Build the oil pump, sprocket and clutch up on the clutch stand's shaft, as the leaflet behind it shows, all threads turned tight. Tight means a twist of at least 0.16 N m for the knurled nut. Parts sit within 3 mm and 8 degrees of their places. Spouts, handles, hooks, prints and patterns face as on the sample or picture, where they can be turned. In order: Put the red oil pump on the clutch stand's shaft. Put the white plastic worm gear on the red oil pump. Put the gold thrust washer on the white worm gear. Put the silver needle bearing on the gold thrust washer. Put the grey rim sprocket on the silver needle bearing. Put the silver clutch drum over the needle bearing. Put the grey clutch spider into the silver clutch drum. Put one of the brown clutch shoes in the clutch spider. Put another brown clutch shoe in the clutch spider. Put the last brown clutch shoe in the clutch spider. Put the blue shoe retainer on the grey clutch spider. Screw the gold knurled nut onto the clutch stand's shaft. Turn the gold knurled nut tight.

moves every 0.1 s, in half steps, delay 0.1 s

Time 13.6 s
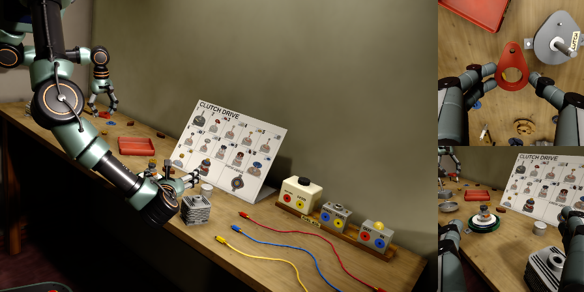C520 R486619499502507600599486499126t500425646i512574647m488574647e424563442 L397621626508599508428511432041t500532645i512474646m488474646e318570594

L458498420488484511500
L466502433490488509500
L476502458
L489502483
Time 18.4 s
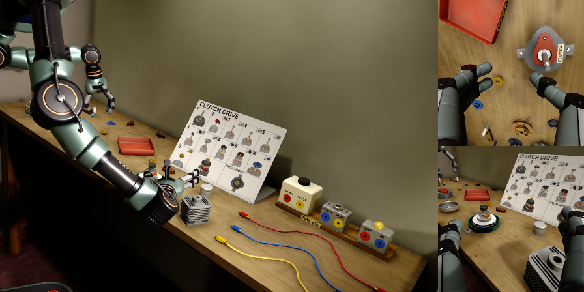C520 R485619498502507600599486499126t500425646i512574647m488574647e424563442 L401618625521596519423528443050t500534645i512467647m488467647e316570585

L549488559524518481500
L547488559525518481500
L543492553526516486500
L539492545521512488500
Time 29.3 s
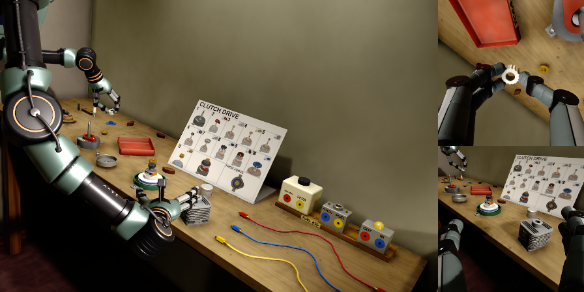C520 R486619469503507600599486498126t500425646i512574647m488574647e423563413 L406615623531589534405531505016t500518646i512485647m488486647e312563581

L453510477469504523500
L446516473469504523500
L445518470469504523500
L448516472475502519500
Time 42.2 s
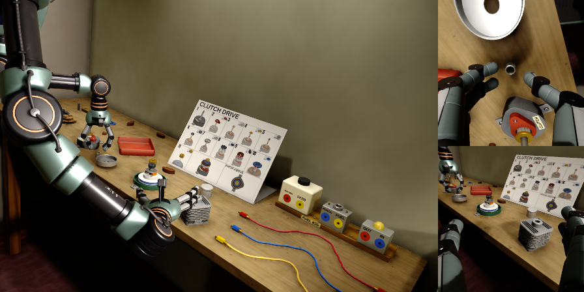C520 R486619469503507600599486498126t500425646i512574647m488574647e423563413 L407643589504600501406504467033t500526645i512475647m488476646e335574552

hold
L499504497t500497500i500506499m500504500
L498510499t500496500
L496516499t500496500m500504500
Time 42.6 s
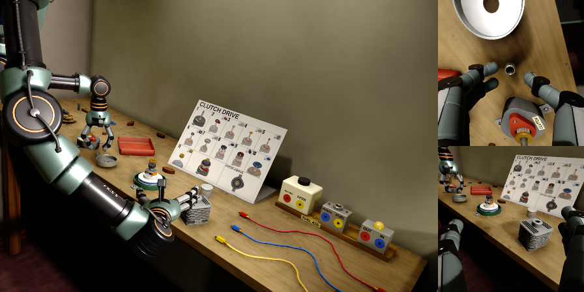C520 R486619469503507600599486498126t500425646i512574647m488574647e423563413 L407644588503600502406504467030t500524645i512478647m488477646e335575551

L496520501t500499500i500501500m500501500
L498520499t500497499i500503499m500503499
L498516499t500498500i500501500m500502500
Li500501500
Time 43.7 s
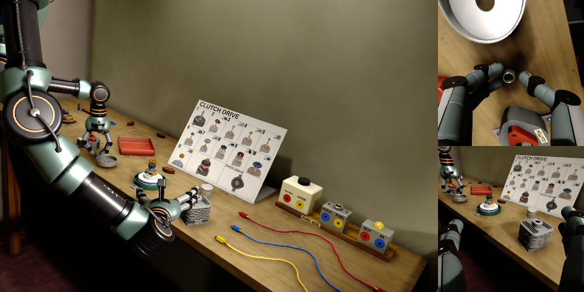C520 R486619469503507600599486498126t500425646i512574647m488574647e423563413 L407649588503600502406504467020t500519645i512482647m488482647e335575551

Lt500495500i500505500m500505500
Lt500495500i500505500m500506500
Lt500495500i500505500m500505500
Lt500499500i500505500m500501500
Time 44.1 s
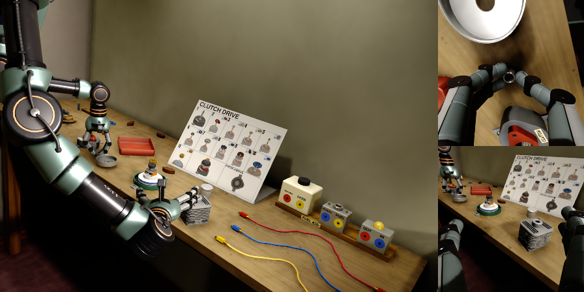C520 R486619469503507600599486498126t500425646i512574647m488574647e423563413 L407649588503600502406504467009t500514646i512488647m488487647e335575551

Lt500501500i500503500
Lt500496498i500502499m500504498
Lt500494498
hold
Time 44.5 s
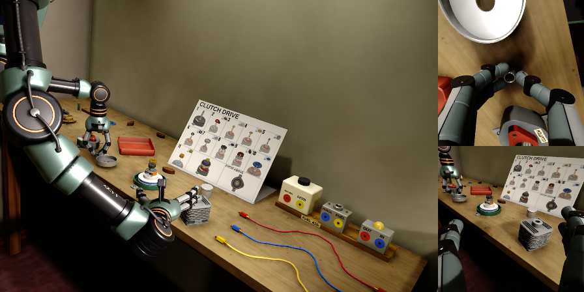C520 R486619469503507600599486498126t500425646i512574647m488574647e423563413 L407649588503600502406504467008t500513646i512489647m488488647e335575551

L498494499
L498488499t500496499
L497472501i500503499
L497454501
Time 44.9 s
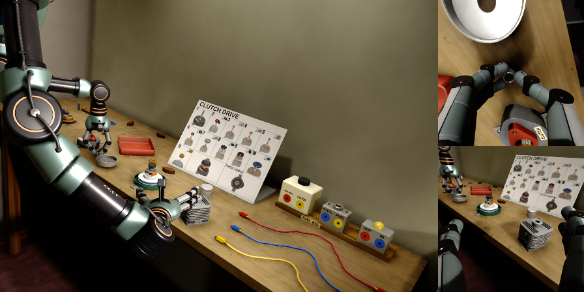C520 R486619469503507600599486498126t500425646i512574647m488574647e423563413 L407646588503600502406504467008t500513646i512489647m488487647e335575551

L494434506500502500500
L487414514500508500500
L474408531500512500500m500504499
L460418554500514500500t500495498m500505499
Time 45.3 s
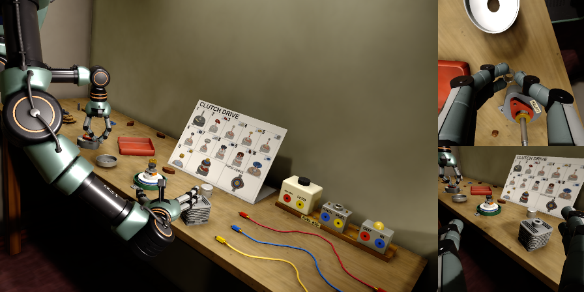C520 R486619469503507600599486498126t500425646i512574647m488574647e423563413 L404629591504600502404504471008t500513646i512489647m488487647e330574556

L450440572498514499500
L442460583498516499500
L443480580499514502500i500503498
L453494564500510500500
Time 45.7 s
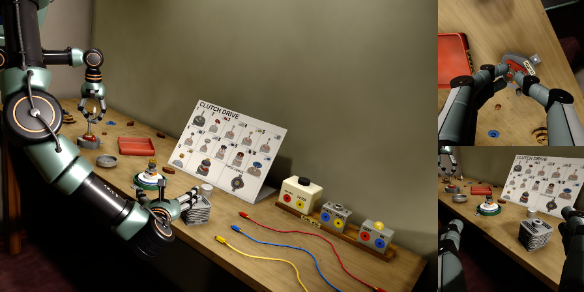C520 R486619470503507600599486498126t500425646i512574647m488574647e424563413 L394621607504600501402504482007t500513646i512489647m488487647e315563583

L469500540
L486498516500502500500
L497498503
hold
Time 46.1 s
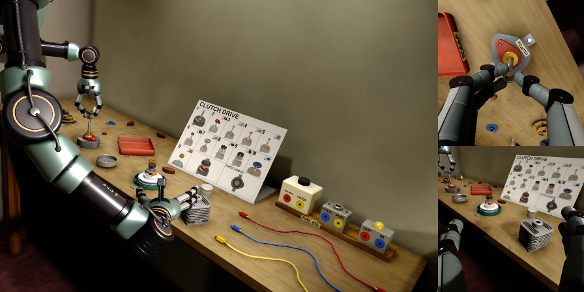C520 R486619470503507600599486498126t500425646i512574647m488574647e423563413 L390621613504600501401504484007t500513646i512489646m488488647e311557591

hold
L498506499
L498514499
L498516499
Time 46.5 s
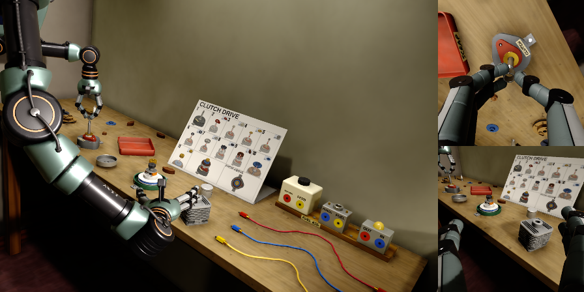C520 R486619470503507600599486498126t500425646i512574647m488574647e423563413 L390622613504600501401504484007t500513646i512489646m488488647e312558590

L498514499
L498512499
L498514499
L498526499
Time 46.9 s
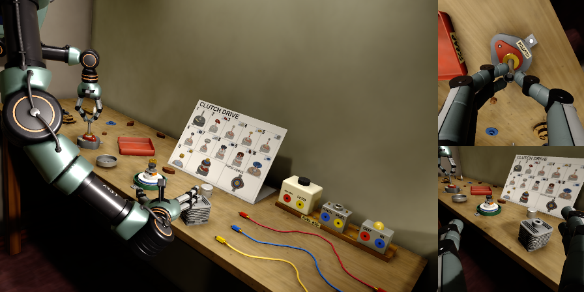C520 R486619469503507600599486498126t500425646i512574647m488574647e423563413 L390625613504600501401504484007t500513646i512489646m488488647e312560588

L498538499
L498544499
L498542499
L498530499
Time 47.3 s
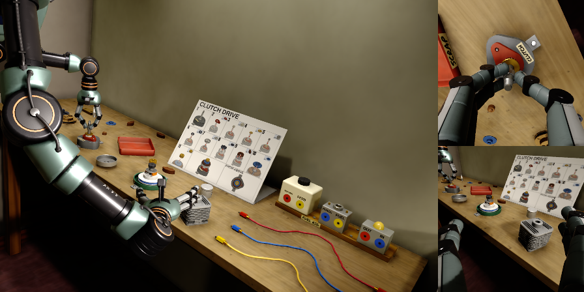C520 R486619470503507600599486498126t500425646i512574647m488574647e423563413 L390634613504600501401504484007t500513646i512489646m488488647e315563583

L500514500
hold
L498500499
Li500502500
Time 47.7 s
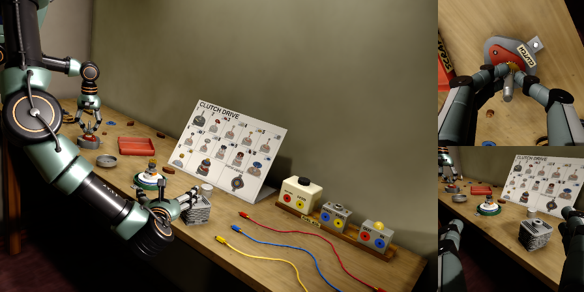C520 R486619469503507600599486498126t500425646i512574647m488574647e423563413 L390636613504600501401504484007t500513646i512489646m488488647e316564582

hold
Lt500496499i500501500m500504499
L498498499t500499500m500501500
L498494499t500501500i500499499m500499500
L498484499t500502500i500498500m500498500
L498474499t500503500i500496500m500497500
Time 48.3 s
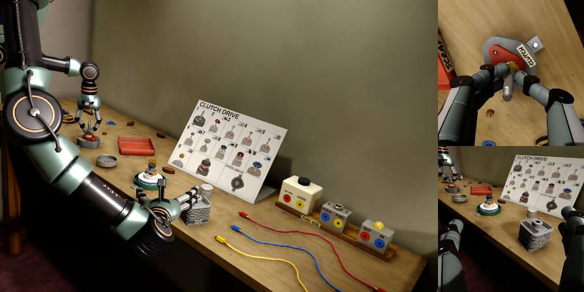C520 R486619470503507600599486498126t500425646i512574647m488574647e423563413 L390635613504600501401504484009t500514646i512489646m488487648e315564582

L498462499t500503500m500497500
L498452499m500497500
L498448499m500498499
L498450499503502499500t500500499i500499500m500500499
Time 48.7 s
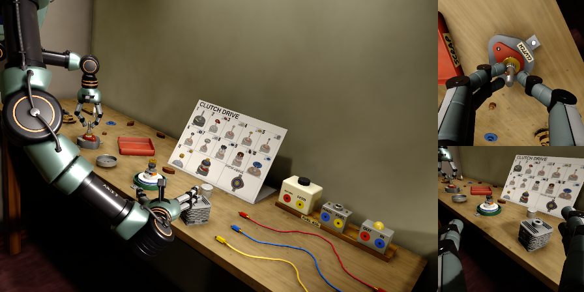C520 R486619470503507600599486498126t500425646i512574647m488574647e423563413 L390627613504600501401504484016t500517646i512485646m488484647e313560588

L502466501511508491500i500499500
L506480502522516484500
L508488503527518482500
L511488504530520481500
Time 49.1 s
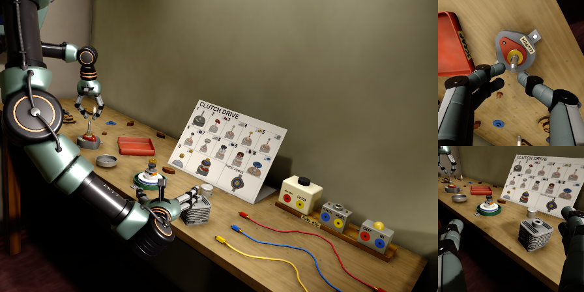C520 R486619470503507600599486498126t500425646i512574647m488574647e423563413 L391621613511599511401512493016t500517645i512484647m488484647e307557587

L517486506531520483500
L518486508531518483500
L520486509533518484500
L520486509530518487500
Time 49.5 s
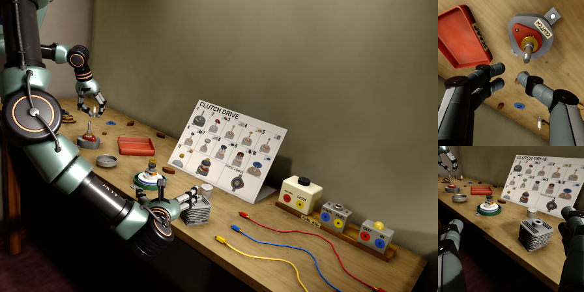C520 R486619469503507600599486498126t500425646i512574647m488574647e423563413 L395618615526592530403524510016t500517645i512484647m488484647e303558579

L522484510525514490500
L523482512520508492500
L516488510510504495500
L505494504
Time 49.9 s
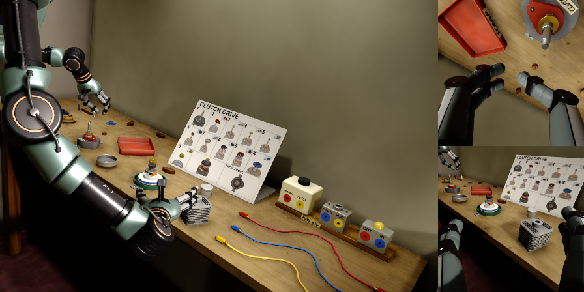C520 R486619469503507600599486498126t500425646i512574647m488574647e423563413 L401615618535584542407528523016t500517645i512484647m488484647e303560573

hold
hold
hold
hold
B498501505
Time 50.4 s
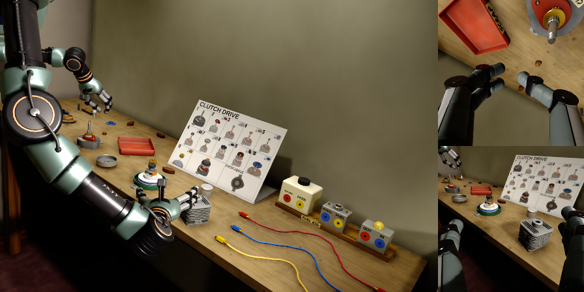C520 R486619469503507600599486498126t500425646i512574647m488574647e423563413 L401615618536583542407528523016t500517645i512484647m488484647e303560574

B494503518
B488507536
B483510551
B480511560
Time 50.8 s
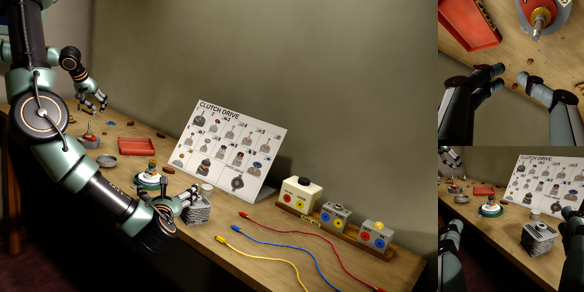C520 R484620478496507600599486505126t500425646i512574647m488574647e426563419 L389614621532584545405527517016t500517645i512484647m488484647e291560568

B481511559
B483509551
B488507537
B494503518
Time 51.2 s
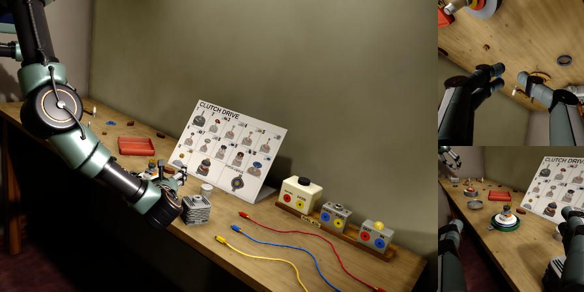C520 R474619499480507598597485521126t500425646i512574647m488574647e428563430 L357615624525583549404528501016t500517645i512484647m488484647e272560557

hold
hold
hold
hold
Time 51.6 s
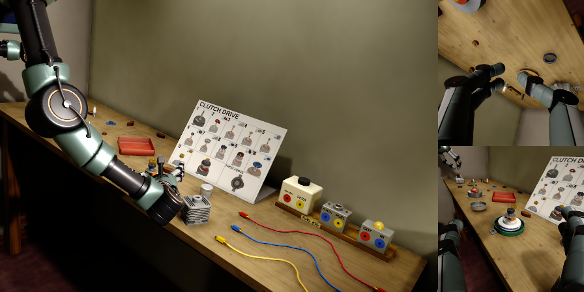C520 R475619501478507597596486523126t500425646i512574647m488574647e428563431 L355614624524583550404528499016t500517645i512484647m488484647e272560557

hold
hold
Lt500506502i500494502m500494502
Lt500523506i500477505m500478505
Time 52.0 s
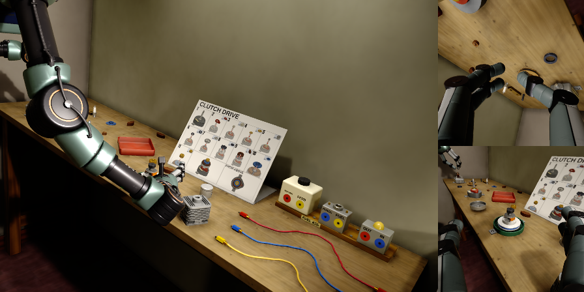C520 R474619501478507597596486523126t500425646i512574647m488574647e428563431 L355615624524583550404528499016t500517645i512484647m488484647e272560557

Lt500541505i500457504m500458504
Lt500547499i500453499m500453499
Lt500538494i500463495m500463495
Lt500522494i500479495m500479495
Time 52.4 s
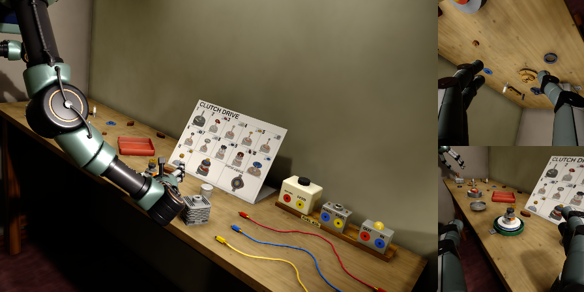C520 R474619501478507597596486523126t500425646i512574647m488574647e428563431 L355615624524583550404528499103t500561650i512440651m488440651e272560557

hold
hold
L483510518485498506500t500497500i500501499m500501499
L468522538473496510500t500488500i500510499m500510499
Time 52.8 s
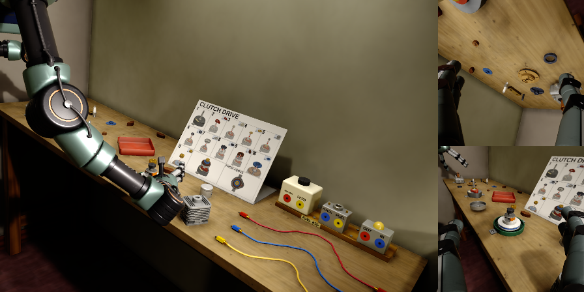C520 R474619501478507597596486523126t500425646i512574647m488574647e428563431 L355615624524584549404528499126t500575645i512426647m488427647e271559561

L453536558468496512500t500488500i500511500m500511500
L442548569468496514500t500489500i500511500m500511500
L440558570468496514500t500493500i500511500m500511500
L442570565468494514500t500494500i500511500m500511500
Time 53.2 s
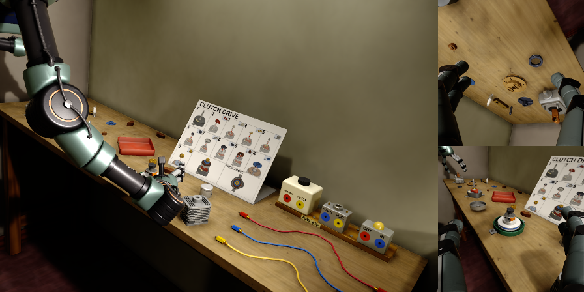C520 R474619501478507597596486523126t500425646i512574647m488574647e428563431 L344624637514595529402517491105t500561646i512439647m488439647e271552580

L456580548468494514500t500495500i500511500m500511500
L471588534469496515500t500495500i500511500m500511500
L486580516475496512500t500493500i500511496m500511496
L494566506482496509500t500492499i500511491m500511491
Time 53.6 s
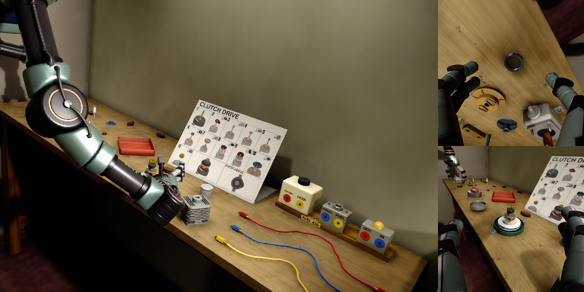C520 R474619501478507597596486523126t500425646i512574647m488574647e428563431 L336641646504600506401504485085t500555646i512453647m488453647e287560585

L496536501492498506500t500491499i500513485m500513485
Lt500491496i500512487m500511487
Lt500491493i500504493m500504493
Lt500491489i500503497m500503497
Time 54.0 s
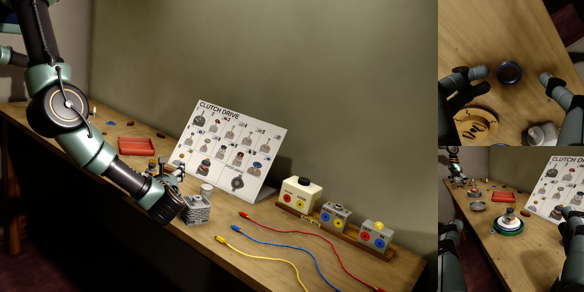C520 R474619501478507597596486523126t500425646i512574647m488574647e428563431 L336648646500600500401500484058t500544644i512469632m488469632e292562585

L498500499t500488488m500498500
Lt500493498i500504499m500501499
Lt500502502i500501500m500501500
L500504500t500501498
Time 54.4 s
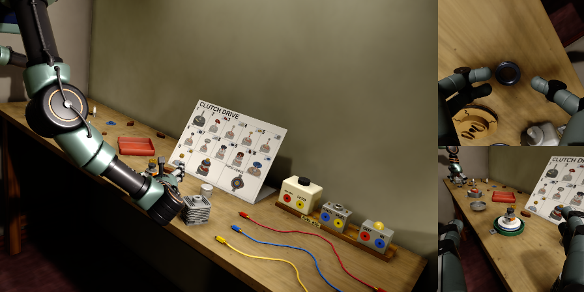C520 R474619501478507597596486523126t500425646i512574647m488574647e428563431 L336648646500600500401500484045t500532634i512471630m488469631e292562585

L501510498t500499494
L501518498t500496495m500501500
L501522498t500500499i500501500m500502500
L501520498t500499501i500502499m500503499
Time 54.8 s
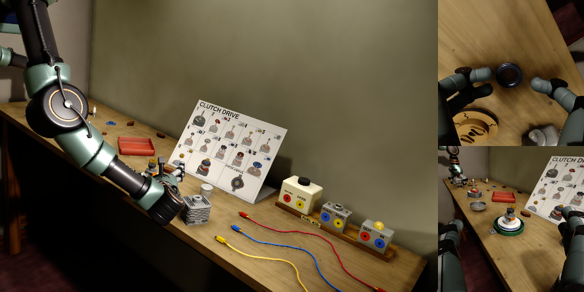C520 R474619501478507597596486523126t500425646i512574647m488574647e428563431 L336651646500600500401500483044t500532630i512471631m488470631e295563585

L500514500t500501500i500501500m500501500
L498506499t500498498i500501499m500502499
Li500501500
Lt500498500i500498500m500498500
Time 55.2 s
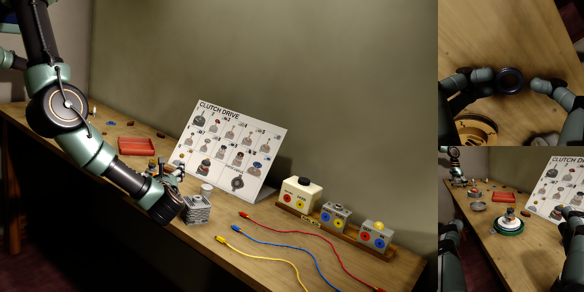C520 R474619501478507597596486523126t500425646i512574647m488574647e428563431 L336654646500600500401500483042t500532629i512473630m488472630e297564585

Li500498501
Lt500494501i500504501m500504501
Lt500487501i500511501m500511501
Li500511501
Lt500491500i500512500m500512500
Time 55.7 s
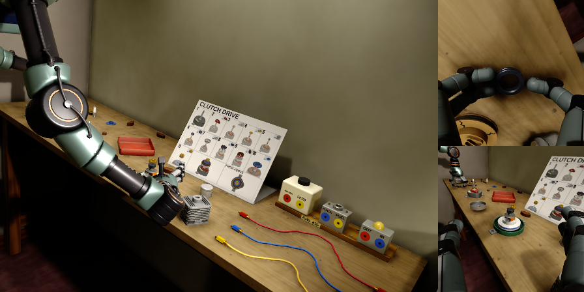C520 R474619501478507597596486523126t500425646i512574647m488574647e428563431 L336654646500600500401500484029t500523630i512477631m488477631e296564585

Lt500503499i500500499m500500499
Lt500500497i500502497m500501497
Lt500497496i500503497m500502497
Lt500497498i500502499
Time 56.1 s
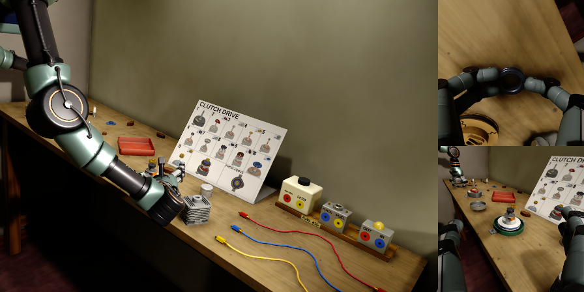C520 R474619501478507597596486523126t500425646i512574647m488574647e428563431 L336654646500600500401500483029t500525629i512478630m488479630e297564585

L497498497t500495498i500504499m500504499
L497490497t500495499
L496478499i500505499
L497458501
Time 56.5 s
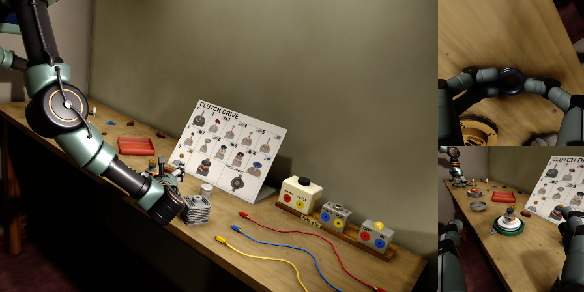C520 R474619501478507597596486523126t500425646i512574647m488574647e428563431 L336653646500600500401500483028t500524629i512479630m488479630e295563585

L501440498503500499500
L512422489507504498500
L524414481513506498500
L545420467515506494500
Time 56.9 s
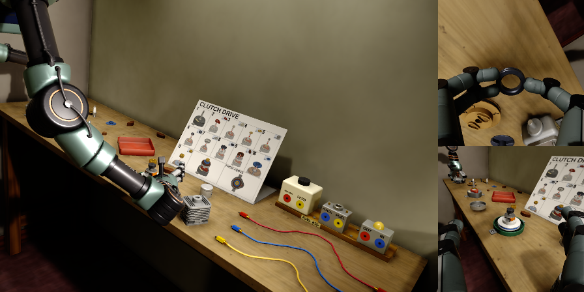C520 R474619501478507597596486523126t500425646i512574647m488574647e428563431 L338640645501600504401501485028t500524629i512479631m488479630e286559585

L564434455515508494500
L580454447511508493500
L587472445506508494500
L592482443502508494500
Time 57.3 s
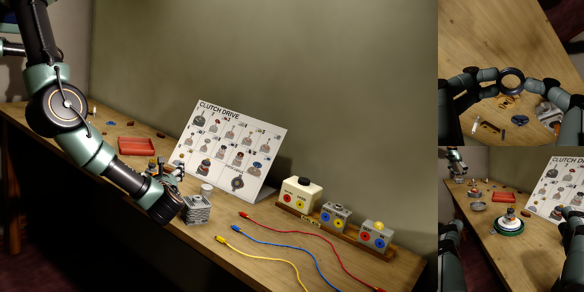C520 R474619501478507597596486523126t500425646i512574647m488574647e428563431 L352628636505599513401507491028t500524629i512479631m488479630e289564577

L590488442499508497500
L587492443493508502500
L589494444488508504500
L588496446485508507500
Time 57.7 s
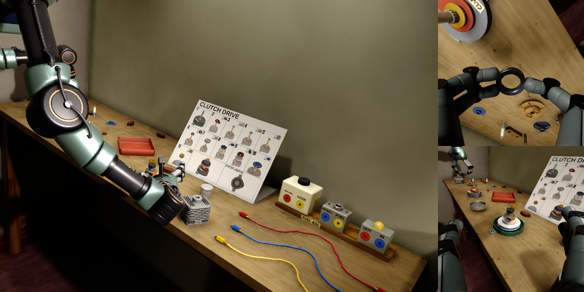C520 R474619501478507597596486523126t500425646i512574647m488574647e428563431 L371625624507599510400507496028t500524629i512479631m488479630e310573566

L583500448486508510500
L568502456489506509500
L550502466494504506500
L523500483497502501500
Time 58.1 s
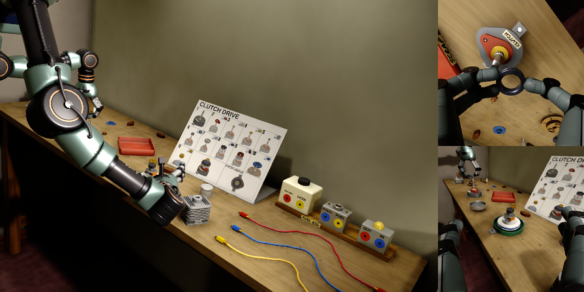C520 R475619501478507597596486523126t500425646i512574647m488574647e428563431 L388626614501600501400501501028t500524629i512479631m488479630e330574560

L504498495
hold
hold
hold
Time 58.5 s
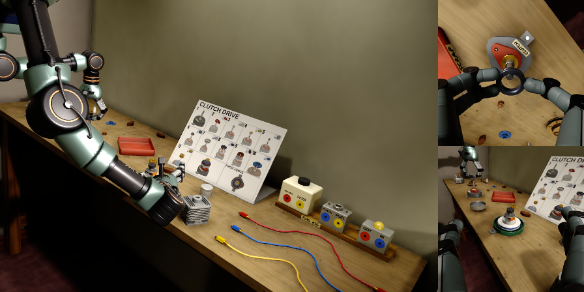C520 R474619501478507597596486523126t500425646i512574647m488574647e428563431 L390626613500600500400500502028t500524629i512479631m488479630e330574560

hold
L500498500
L502502501
L502518501
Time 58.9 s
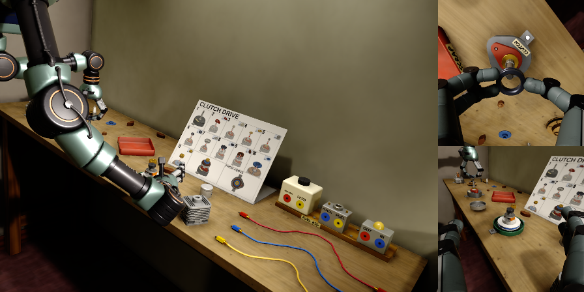C520 R474619501478507597596486523126t500425646i512574647m488574647e428563431 L390626613501600500400501502028t500524629i512479631m488479630e331574560

L500534500
L497542501
L497544501
L497544501
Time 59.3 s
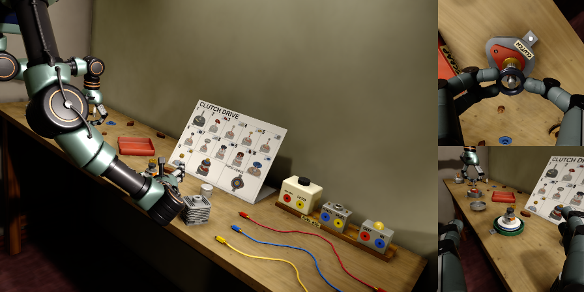C520 R474619501478507597596486523126t500425646i512574647m488574647e428563431 L391633613500600500400500502028t500524629i512479631m488479630e331574560

L498542499
L498530499
L498516499
Li500506497
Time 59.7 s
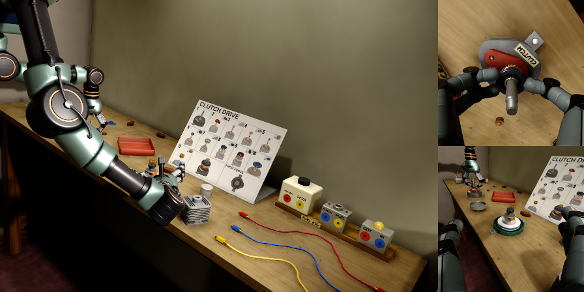C520 R474619501478507597596486523126t500425646i512574647m488574647e428563431 L391641613500600500400500502028t500524629i512479631m488479630e331574560

L496500499
hold
hold
hold
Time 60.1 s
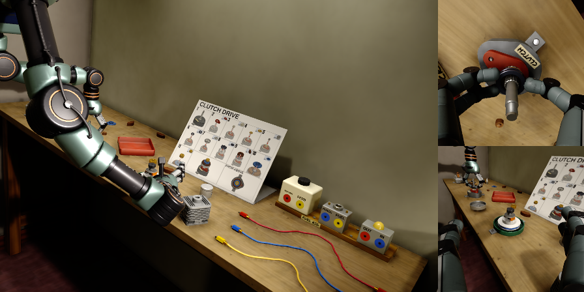C520 R474619501478507597596486523126t500425646i512574647m488574647e428563431 L391641613501600500400501502028t500524629i512479630m488479630e331574560

L496500501
hold
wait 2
L497498501t500498500i500502499m500502500
L498494499t500500501i500501500m500501500
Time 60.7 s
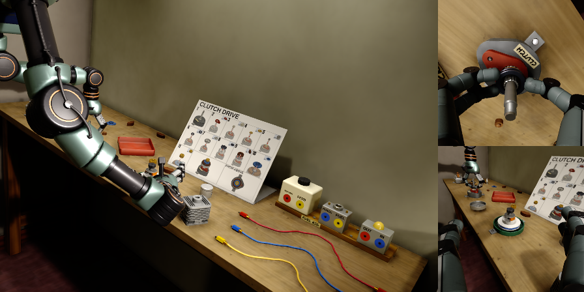C520 R474619501478507597596486523126t500425646i512574647m488574647e428563431 L390641613501600500400501502028t500524629i512479630m488479630e331574560

L498480499t500502500i500499500m500498500
L498464499t500503499i500497500m500497500
L497446501t500504500i500496500m500496500
L496434499t500502500i500496500m500496500
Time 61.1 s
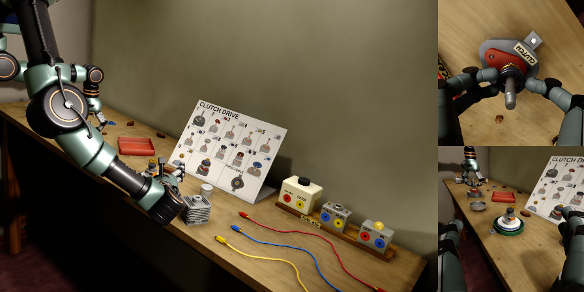C520 R474619501478507597596486523126t500425646i512574647m488574647e428563431 L391636613501600500400501502032t500527629i512477630m488477630e331574560

L496428499i500497500
L498434499501500498500i500498500m500498500
L498456499510498491500
L494480498519498481500
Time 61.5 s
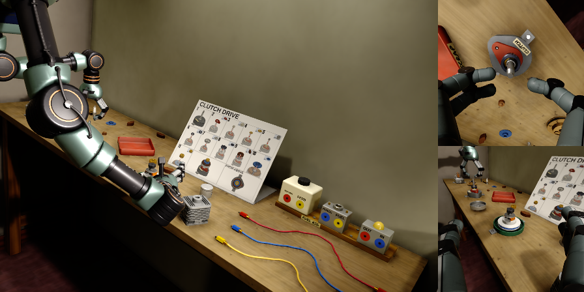C520 R474619501478507597596486523126t500425646i512574647m488574647e428563431 L391622613502600502400502501037t500528629i512474630m488474630e330574559

L493490495524498474500
L492490497524498472500
L492490497522498472500
L494490498522498472500
